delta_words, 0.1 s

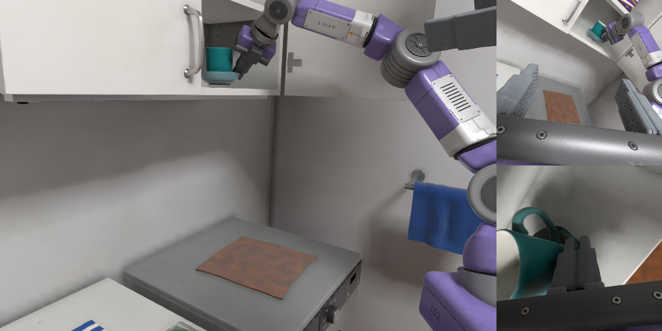R -28 -40 981, -44 65 62, 89 37 25, 5. L 212 -76 369, -58 7 81, 72 -42 56, 94. Camera 529, 1 22 98, 100 -3 0

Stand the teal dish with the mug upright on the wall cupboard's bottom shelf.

R up 1 near 1 tipleft 1 close 5 L right 1
